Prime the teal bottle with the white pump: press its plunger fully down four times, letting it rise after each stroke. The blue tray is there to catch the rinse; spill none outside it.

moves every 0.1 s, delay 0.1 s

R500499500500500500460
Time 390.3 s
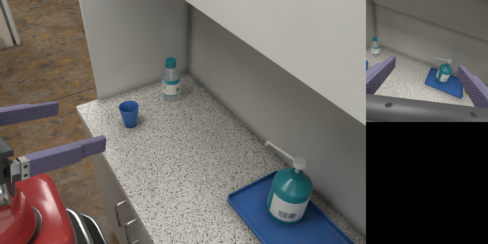C541 R457596359569533565570492429128

R509502497500501500460
R522505493500502501460
R536510490501503502460
R547514490501504502460
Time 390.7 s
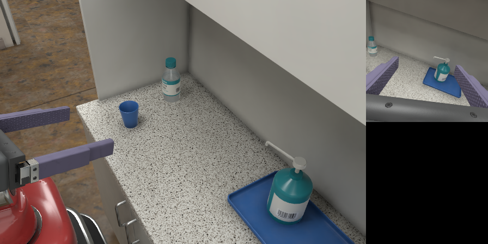C541 R463598357569533564569493428111

R553517491501505502460
R555518493500506503460
R554519497500506503460
R554520501500506503460
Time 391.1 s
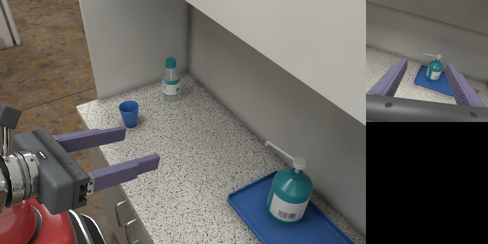C541 R484605354571536560565496424075

R553522504500506503460
R552523507500506504460
R551524510500506504460
R549525514499506504460
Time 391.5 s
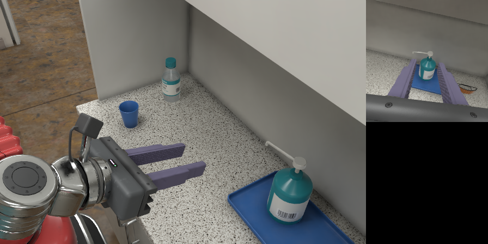C541 R505615357573540555560500420039

R547526517499506504465
R546526520499505504500
R544528522498505504500
R542529525498505504500
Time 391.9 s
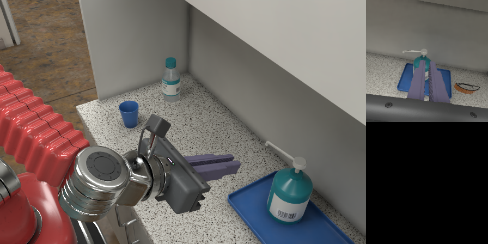C541 R525626364574545550555502417003

R539530528498506504500
R537531531498506504500
R533531533497505504500
R531531535496505504500
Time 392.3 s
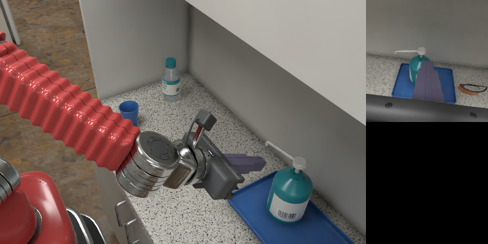C541 R540639375574551543549502413000

R525528532496504503500
R518523527497504503500
R511514517
R505505508
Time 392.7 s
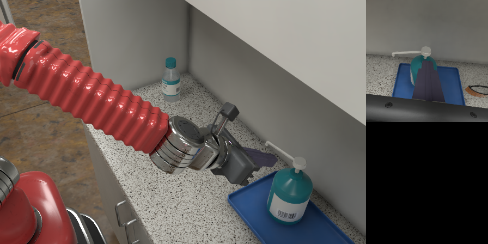C541 R550650387574557537544500410000

hold
hold
hold
hold
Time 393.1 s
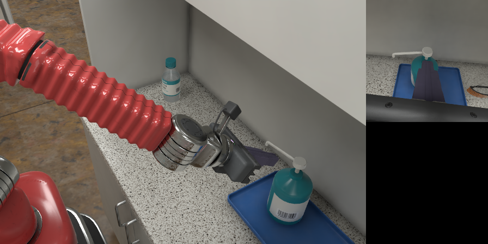C541 R550650388574556536544500410000

hold
R500498500
hold
hold
